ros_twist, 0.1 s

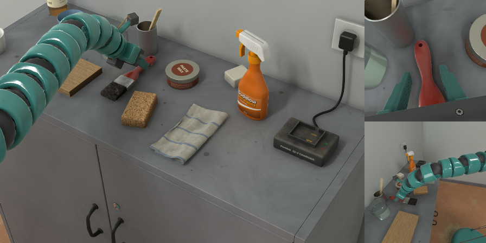R 724 365 38, 53 32 -79, 52 -86 0, 46. Camera 289 -936 1015, 30 69 -66, 90 -43 -4

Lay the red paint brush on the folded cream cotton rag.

twist: {linear: {x: -0.002, y: 0.002, z: 0.000}, angular: {x: 0.01, y: -0.03, z: 0.00}}
gripper: {position: 0.046}
